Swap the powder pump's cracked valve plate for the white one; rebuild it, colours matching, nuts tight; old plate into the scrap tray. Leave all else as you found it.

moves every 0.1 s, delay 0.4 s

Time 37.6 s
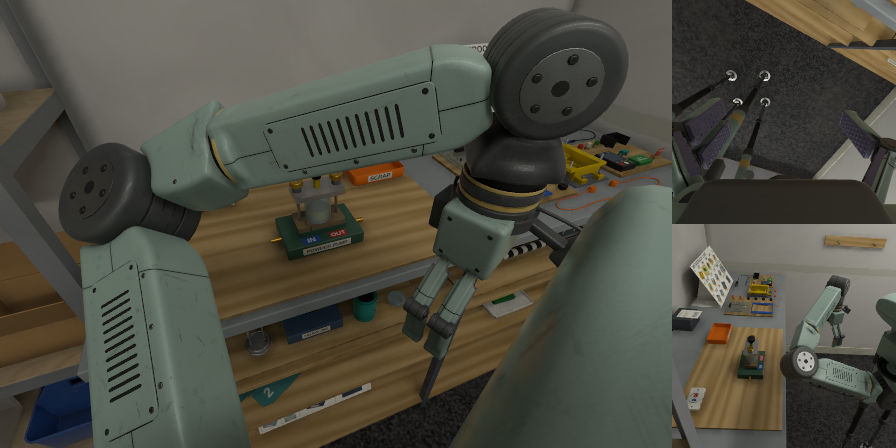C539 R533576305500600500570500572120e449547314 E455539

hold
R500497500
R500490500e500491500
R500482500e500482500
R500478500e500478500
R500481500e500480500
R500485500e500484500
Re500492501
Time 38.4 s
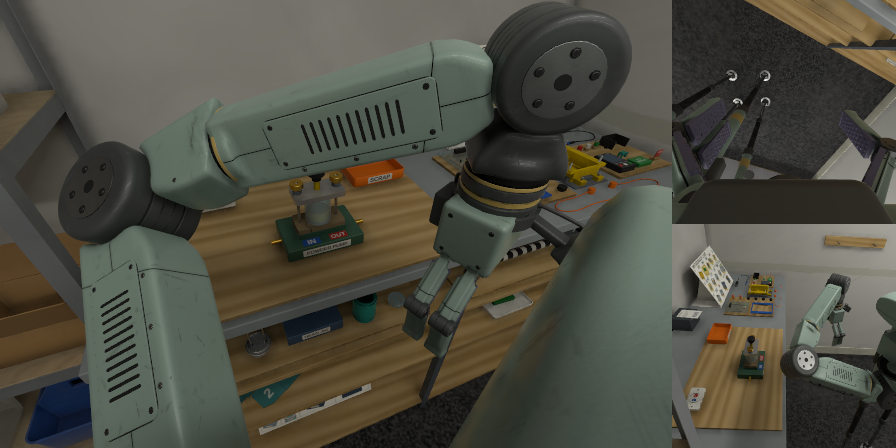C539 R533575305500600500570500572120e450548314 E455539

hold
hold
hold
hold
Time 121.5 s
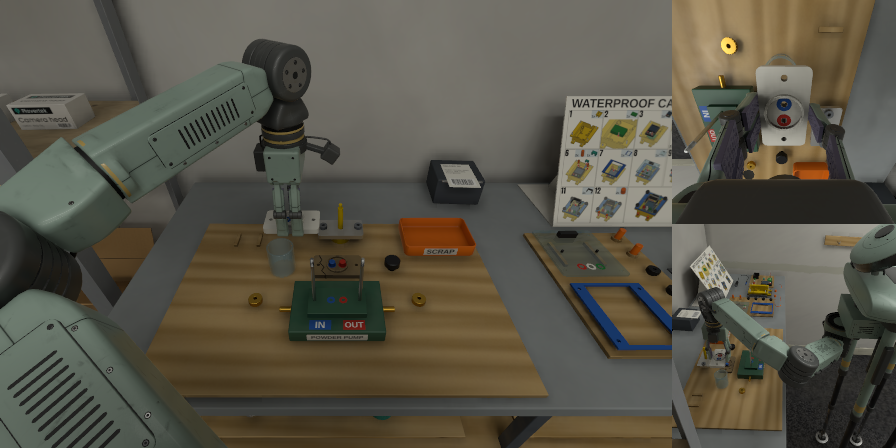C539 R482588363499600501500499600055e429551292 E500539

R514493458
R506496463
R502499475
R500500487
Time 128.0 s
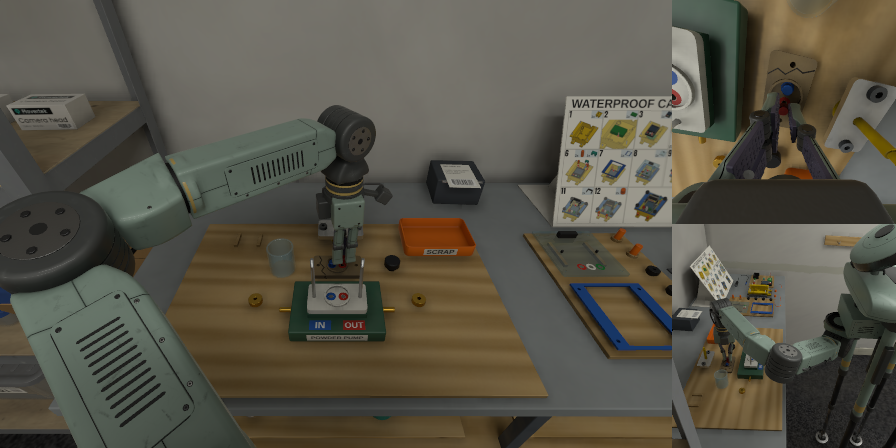C539 R503609362500600500479500598010e436554302 E500539

R499494457
R505499468
R509501479
R508501490
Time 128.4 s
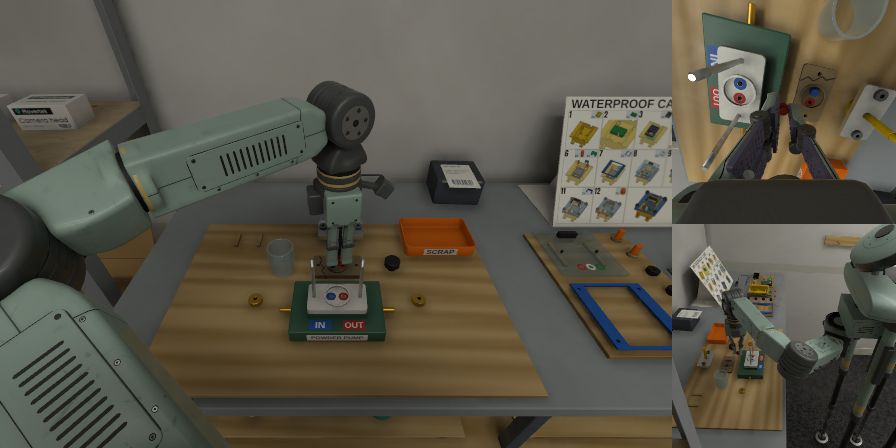C539 R500598348500600501479499598010e431548293 E500539

R503500496499500499500
hold
hold
R500508501
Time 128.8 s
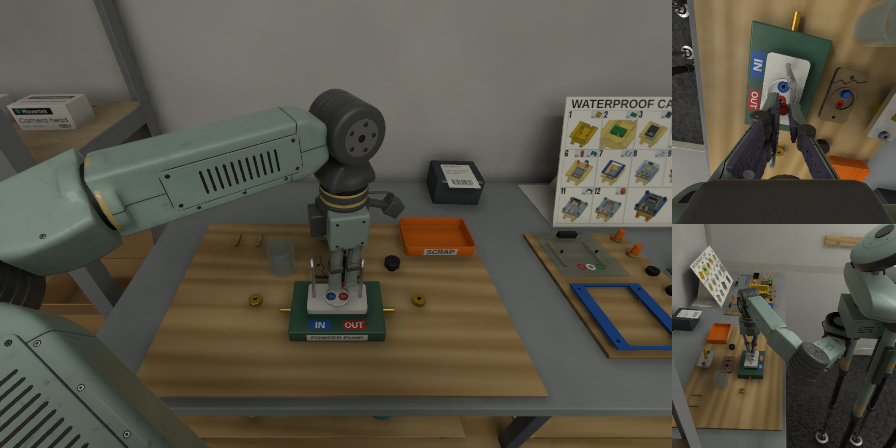C539 R502597336499600500479500598010e427546286 E500539

R501515501
R500515500e500502500
R500510500
R500505500
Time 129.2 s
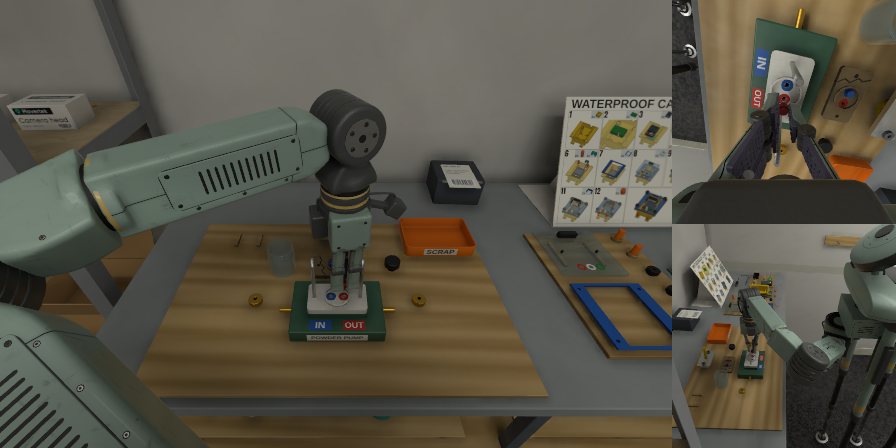C539 R502598335500600500479500598010e427546286 E500539

hold
hold
hold
R500502500
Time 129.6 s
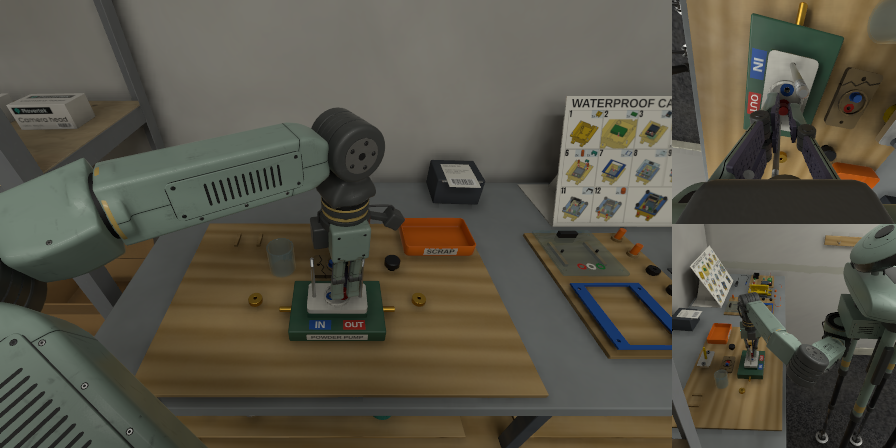C539 R503603335500600500479500598010e427547286 E500539

R500504500500500500510
R500504500
hold
R500500500
R500498500
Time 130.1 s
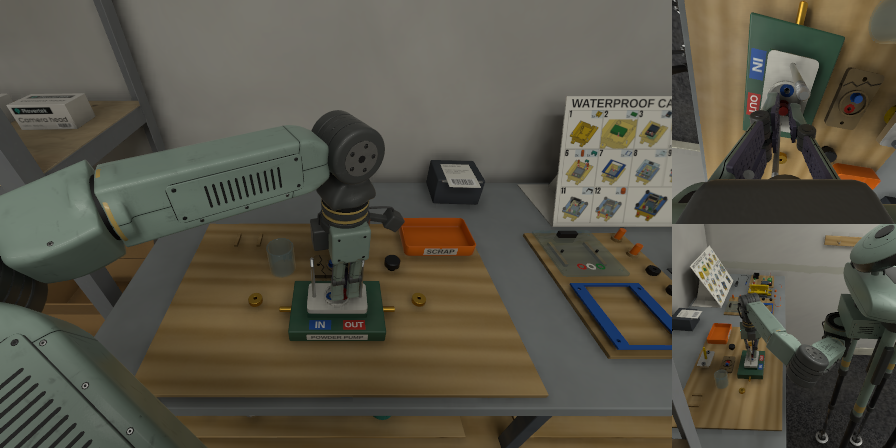C539 R503604335500600500479500598010e427547286 E500539

R500490500500502500500
R499482502500504500500
R494481507500506500500
R491485515500509500500
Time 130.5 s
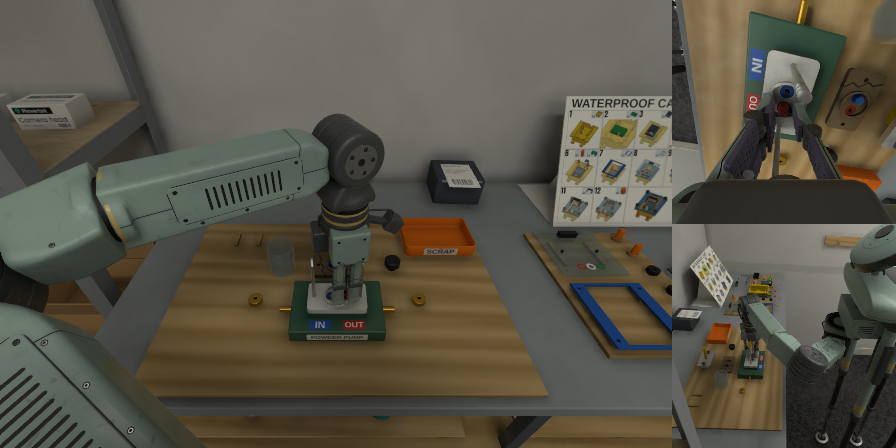C539 R503604335500600500479500598020e427548286 E500539

R492494529500512500500
R495503541500515500500
R496513547500517501500
R496520545501517501500
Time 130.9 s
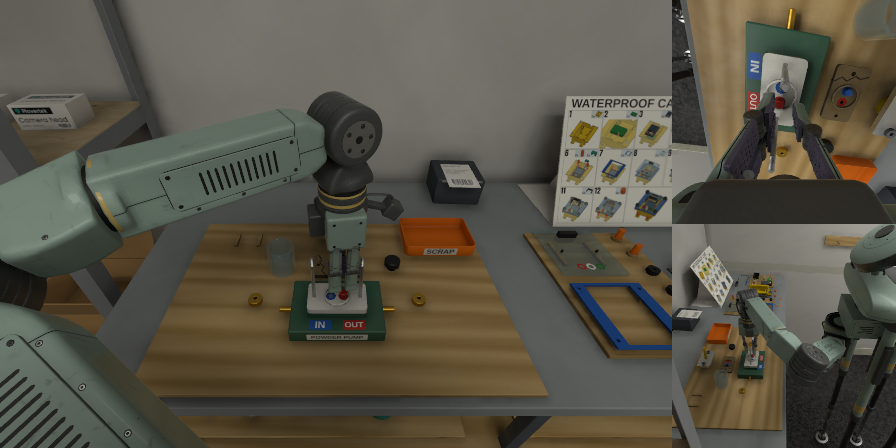C539 R501597338500600500486500599020e427547286 E500539

R496520535501514500500
R497515524501509500500
R498508512501505500500
R500503504
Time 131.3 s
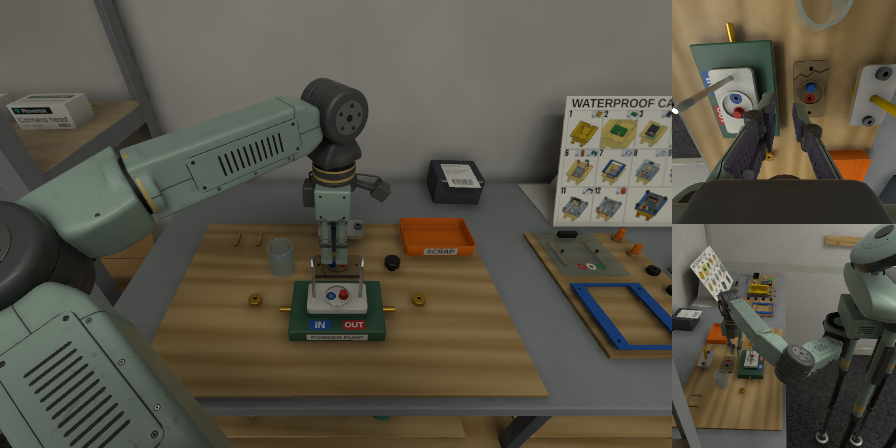C539 R499600354500600499509501600020e431551295 E500539

hold
hold
R500510500
R500519500
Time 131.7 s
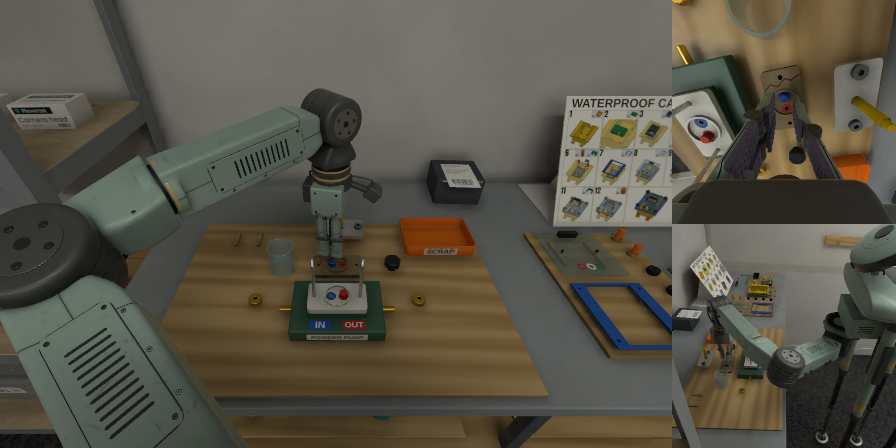C539 R498605363500600499521501598020e433556301 E500539

R500522500
R500518500500500500486
R500511500
hold
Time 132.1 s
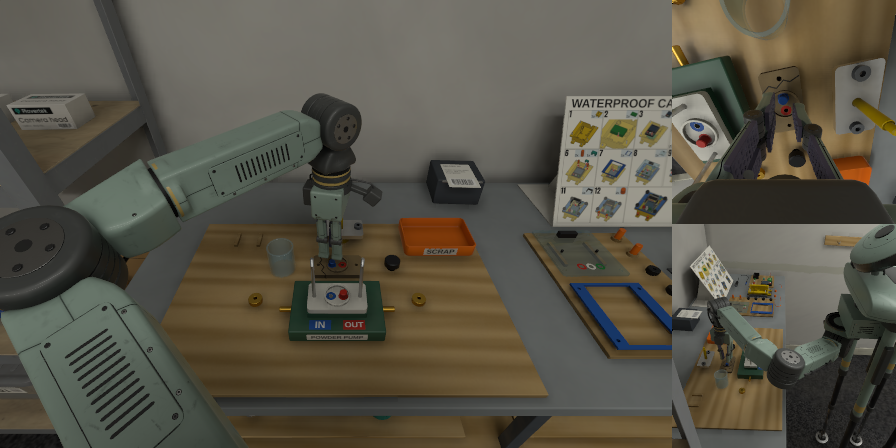C539 R498608363500600500521500598020e433557301 E500539

hold
hold
hold
hold
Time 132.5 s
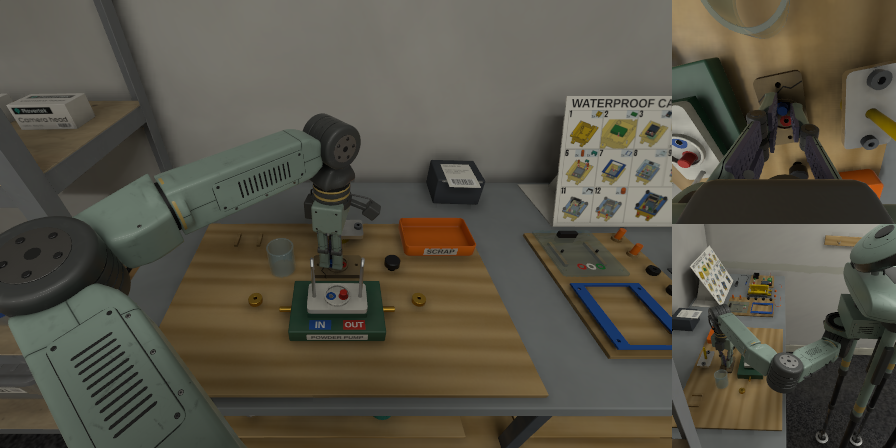C539 R498614363500600500521500598012e432560301 E500539

R500491499
R500482498
R502472491
R504468481
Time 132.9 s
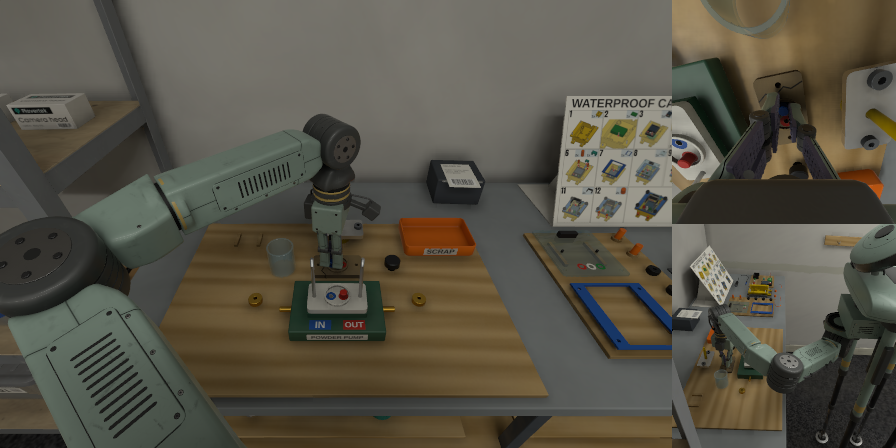C539 R498614363500600500521500598010e432560301 E500539

R506471468500500501500
R506479458
R503488455
R499495458
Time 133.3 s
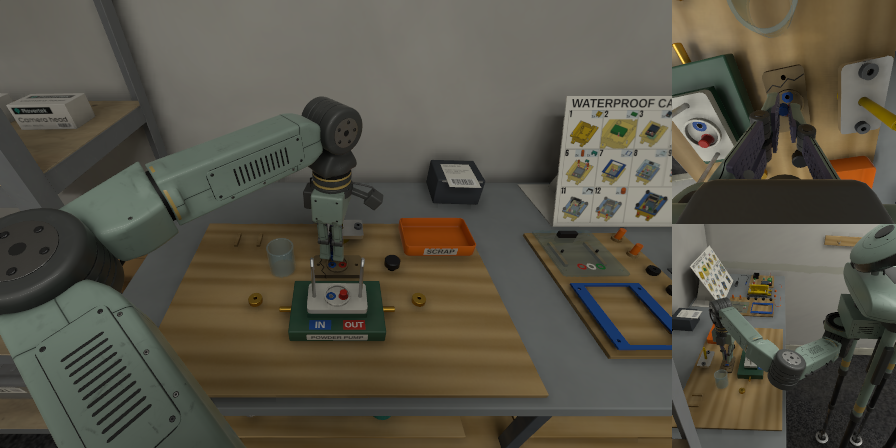C539 R498605360500600500521500598010e432557300 E500539

R494499467
R491500478
R493501489
hold
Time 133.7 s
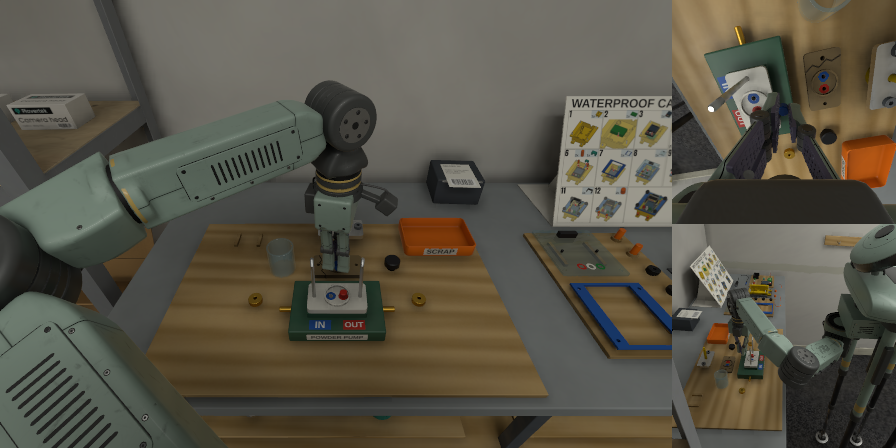C539 R500597343499600501521499598010e429551292 E500539

hold
hold
R501507501
R501514501
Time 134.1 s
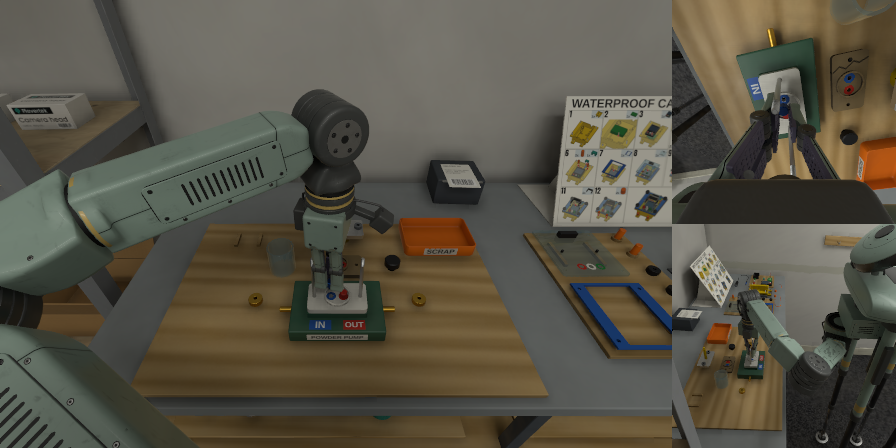C539 R497597335500600500521500598010e424552285 E500539

R501515500
R500510500
R500505500
hold
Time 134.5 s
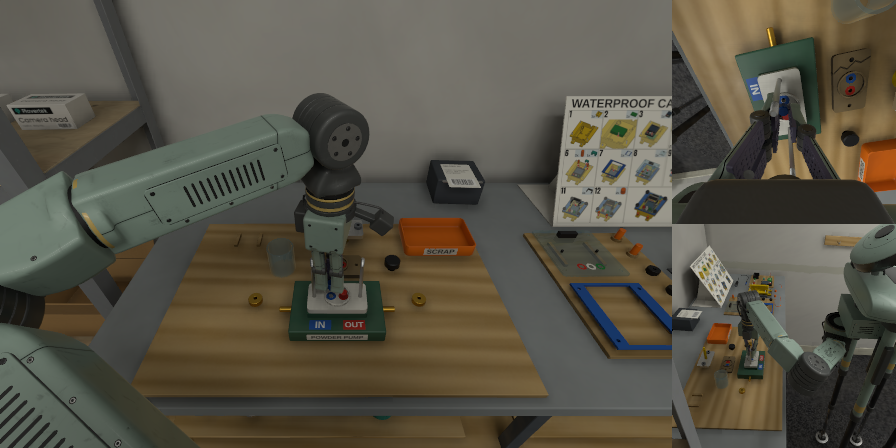C539 R498599335500600500521500598010e424552285 E500539

hold
hold
R500502500
R500504500500500500510
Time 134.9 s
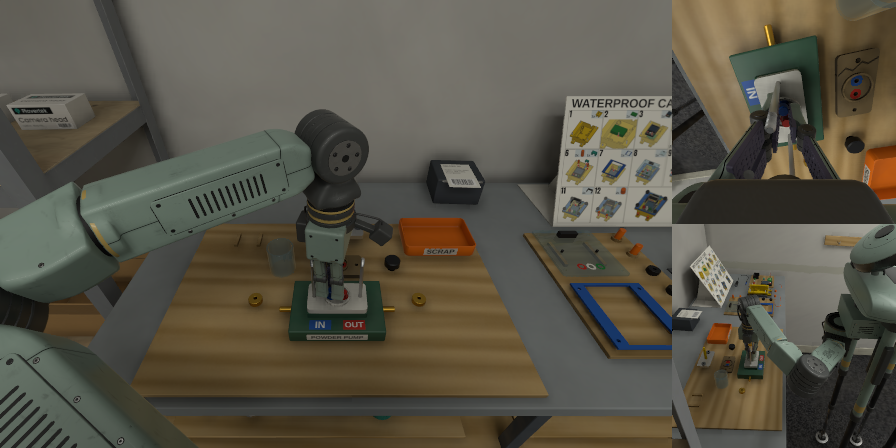C539 R498603335500600500521500598010e424554285 E500539

R500504500
hold
hold
R500498500500500500540
R500490500500500500540
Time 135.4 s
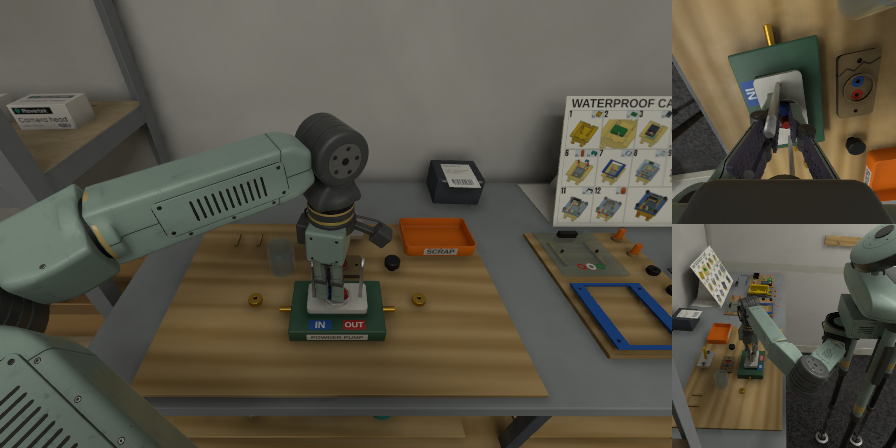C539 R498604335500600500521500598012e423555285 E500539

R500479500500499500540
R501465501500497500535
R501455502500496500500
R503457503500496500500
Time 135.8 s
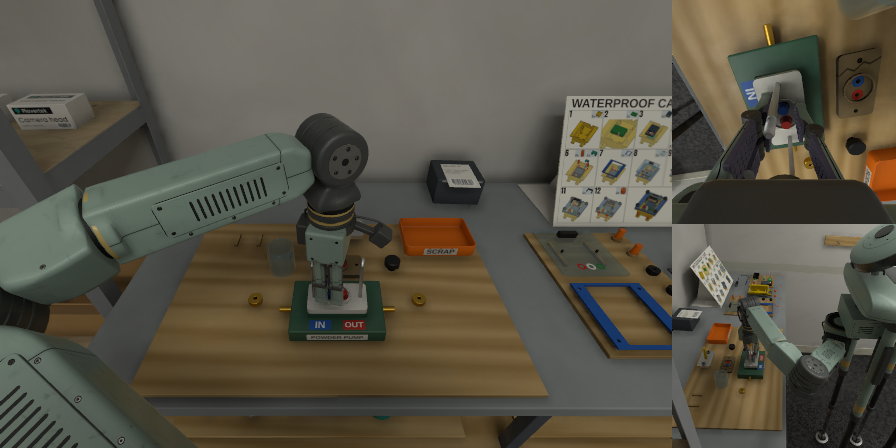C539 R498603335500600500521500598027e423555285 E500539

R505465506500497500500
R506480515500497500500
R504495524500497500500
R494506534500497500500
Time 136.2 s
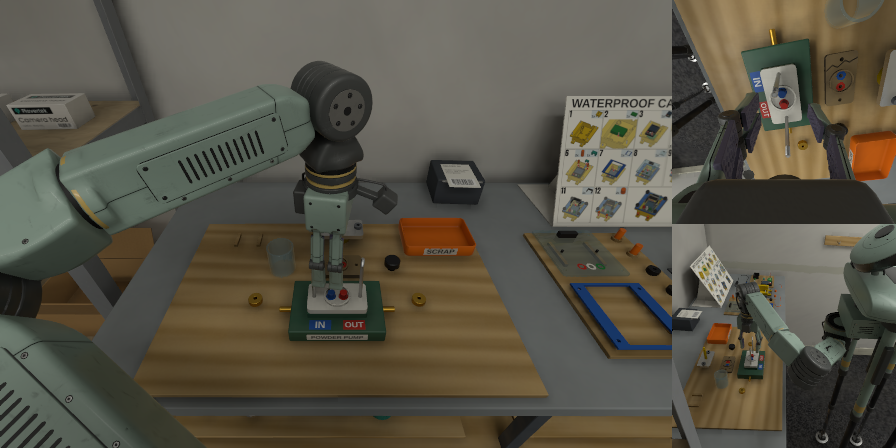C539 R498588336500600500516500599061e426548285 E500539

R481512540500496500500
R468518535500495500500
R459523526501495500500
R454525521501495500500
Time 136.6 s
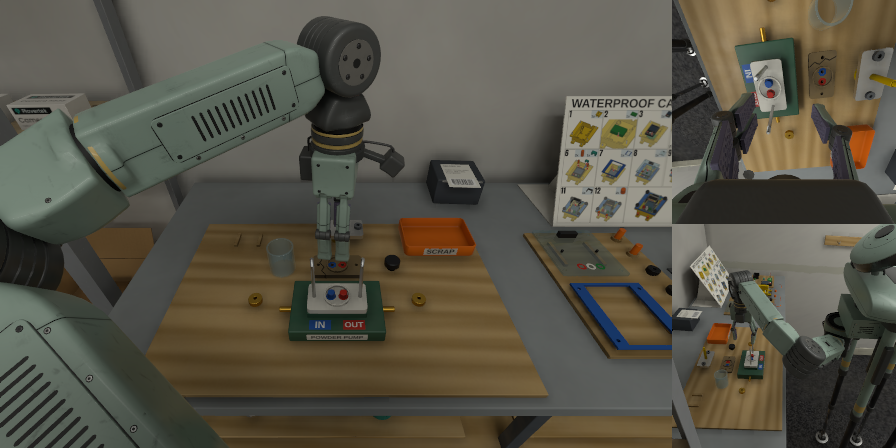C539 R500581344500600500512500599066e431543289 E500539

R457524518501495500500e488513490
R466520515
R476514511500498501500
R488507505
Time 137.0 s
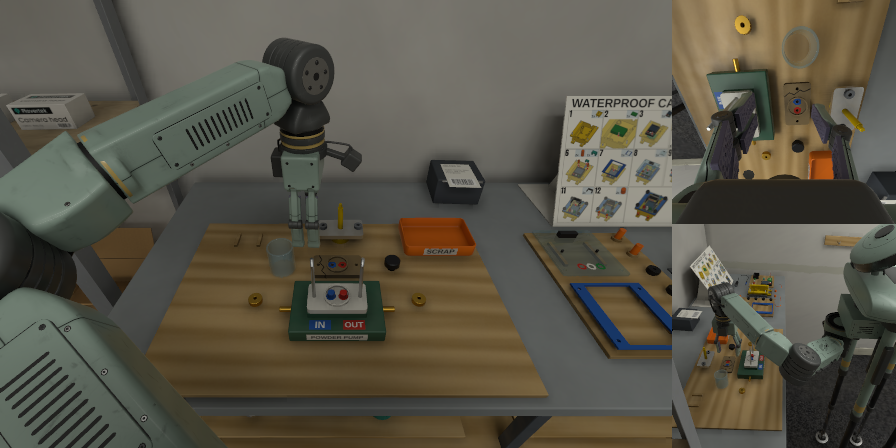C539 R485589357500600500505500600066e429548291 E500539

R496502501501499500500
hold
hold
R501507500
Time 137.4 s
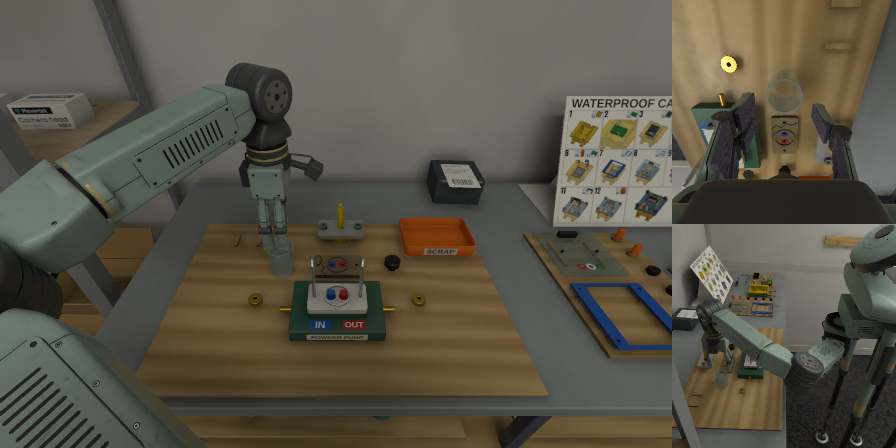C539 R472596363500600499500501600066e426553288 E500539

R501515500
R501522500
R500524500
R500520499
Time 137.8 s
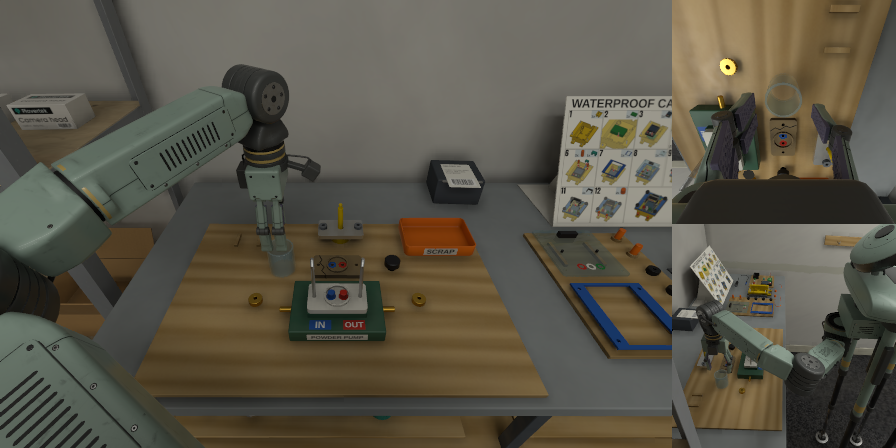C539 R472597363500600500500500600065e425554288 E500539

R500514499500500500478
R500507500
R500503500
hold
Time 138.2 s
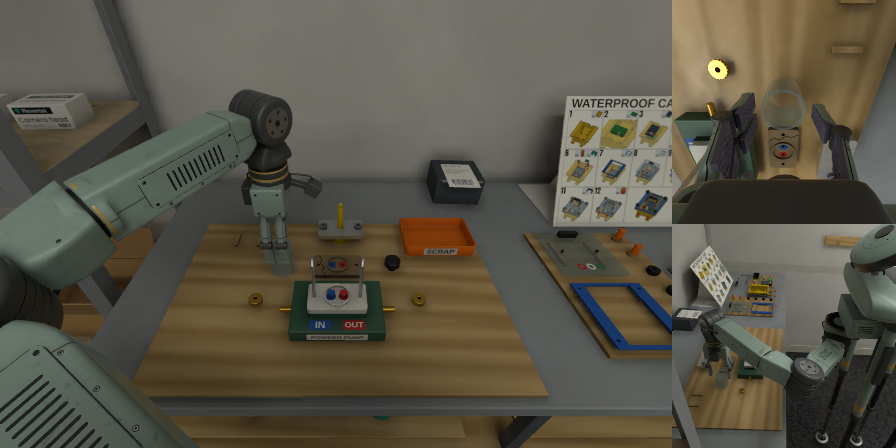C539 R472606363500600500500500600066e424558288 E500539

hold
hold
hold
hold
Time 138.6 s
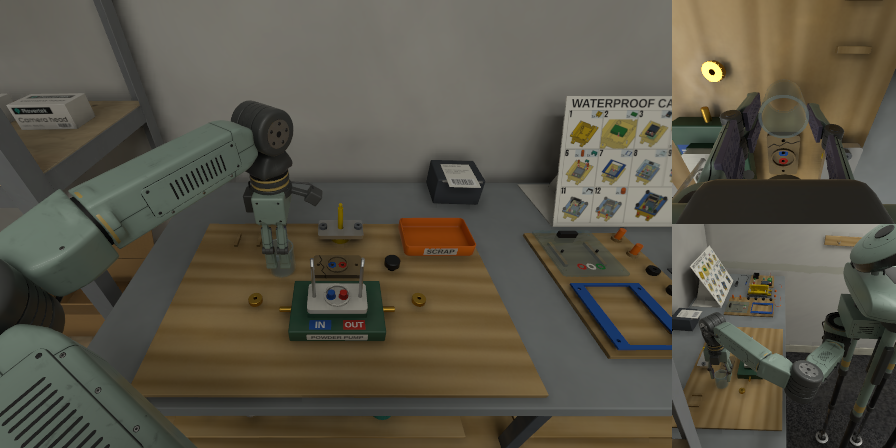C539 R472609363500600500500500600052e423560288 E500539

R501492500
R504483499
R515476493
R527474487
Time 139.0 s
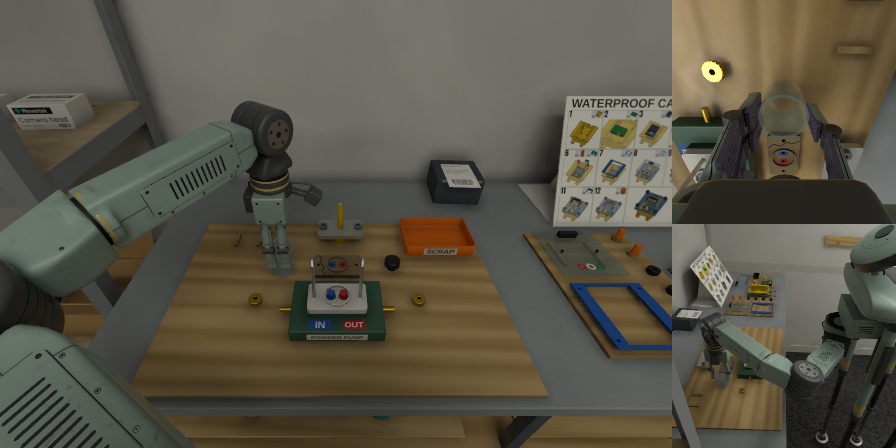C539 R472609363500600500500500600051e423560288 E500539

R537477484
R542480481
R541484477499500500500
R539485472
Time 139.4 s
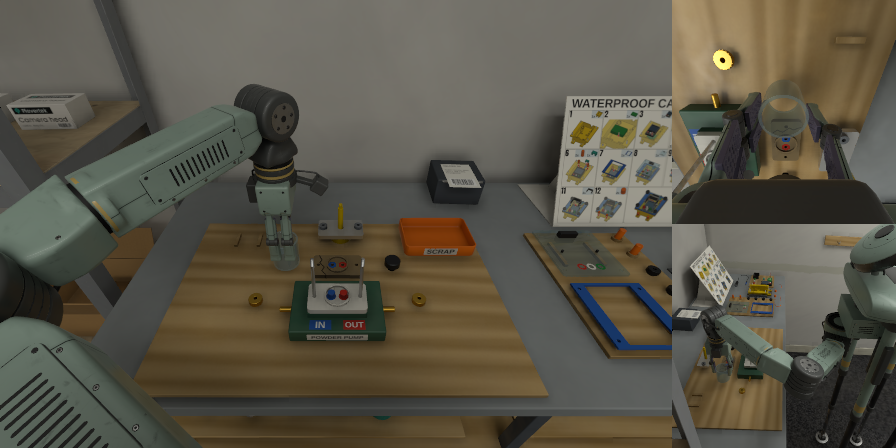C539 R476601361500600500500500600051e424556288 E500539

R527490466
R516495460
R506498465
R501499475
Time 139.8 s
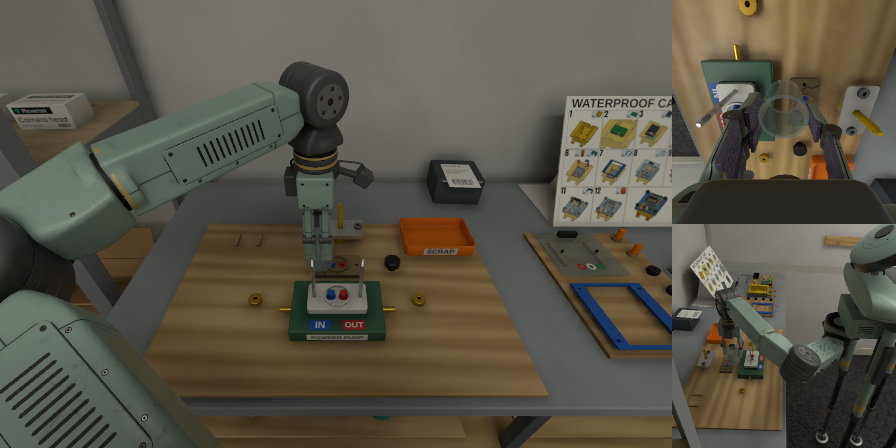C539 R494593352499600500500500600051e429549291 E500539

R499500488
hold
hold
hold
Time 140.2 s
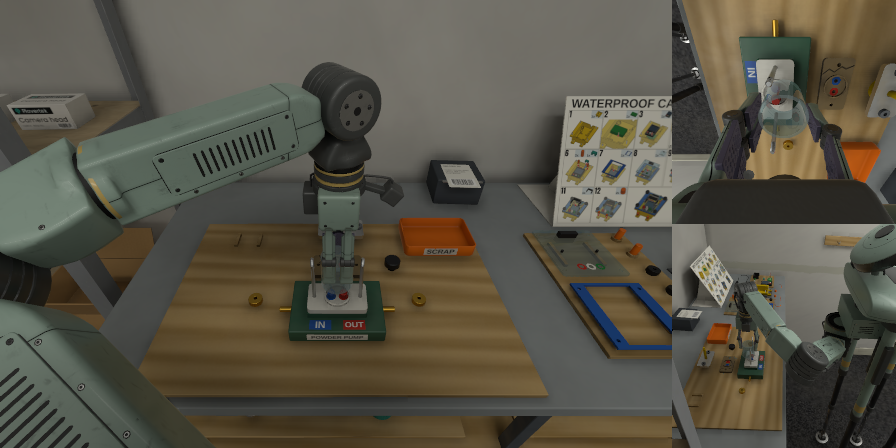C539 R500591337500600501500499600051e428546287 E500539

R499503500500500498500
R498507500500500496500
R497509500500500495500
R497508500500500496500
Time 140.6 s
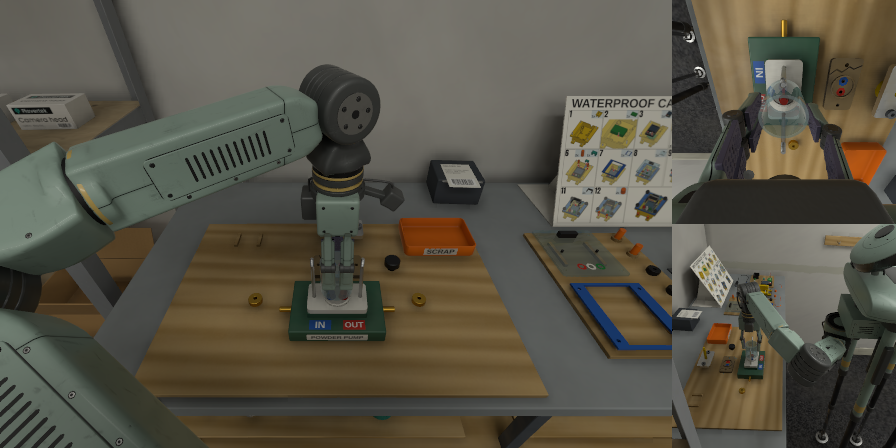C539 R500591335500600500500500600051e427546285 E500539

R498506500
R499505500
R501503500
R502501500
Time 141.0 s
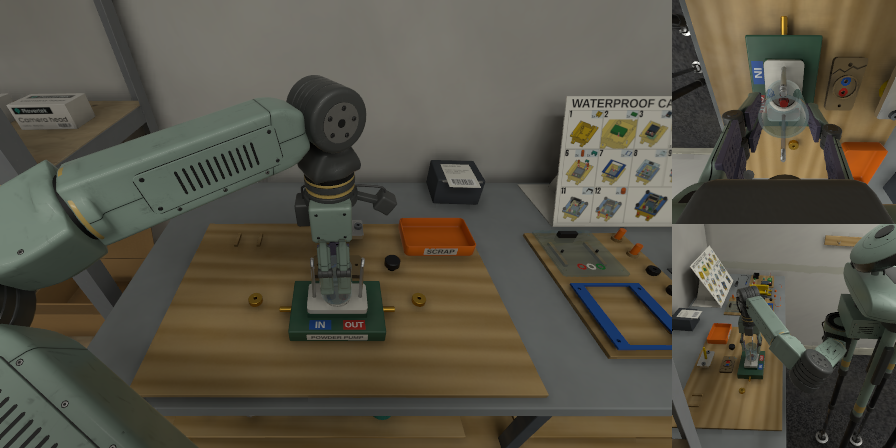C539 R499594335505600500500500600051e424550284 E500539

R503500500500500501500
R503500500500500502500
R503500500500500504500
R502501500500500505500
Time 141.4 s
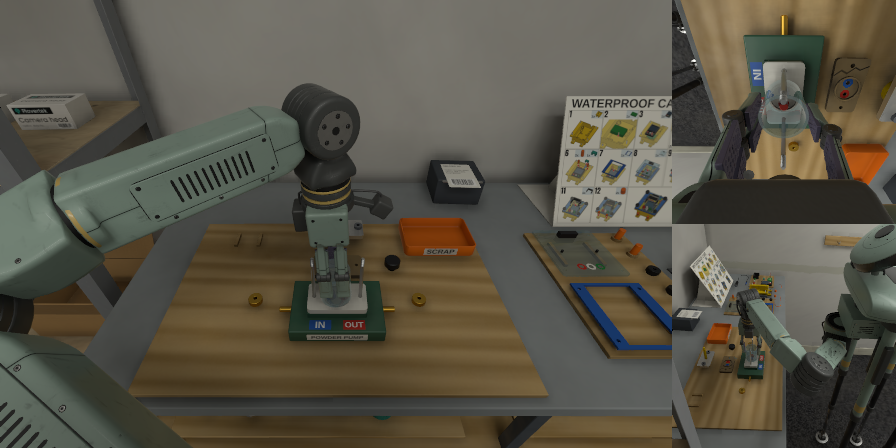C539 R499595335506600500500500600051e423552283 E500539

R501502500500500504500
R500503500
hold
hold
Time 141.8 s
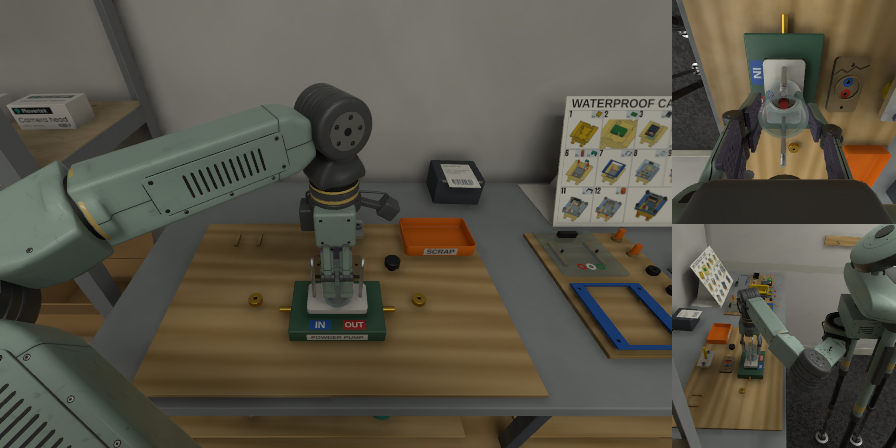C539 R500596335502600500500500600051e425550285 E500539

hold
R500500500500500500515
hold
hold
hold
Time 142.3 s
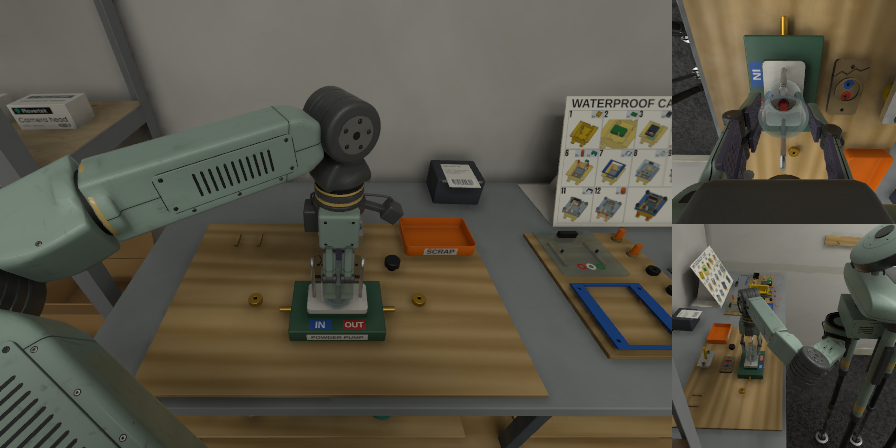C539 R500596335500600500500500600051e426548286 E500539

hold
hold
R500495500
R500486500
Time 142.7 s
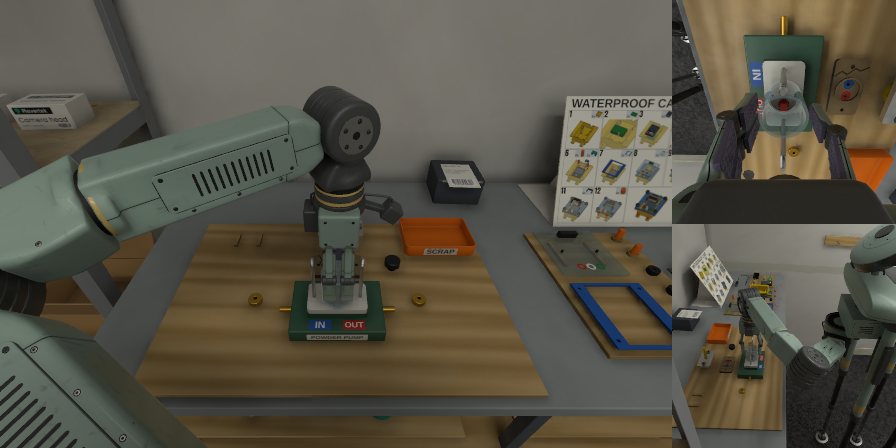C539 R500596335500600500500500600063e426548286 E500539

R500479503500500500460
R500478507500500500460
R501482519500500500460
R501489535500500500462
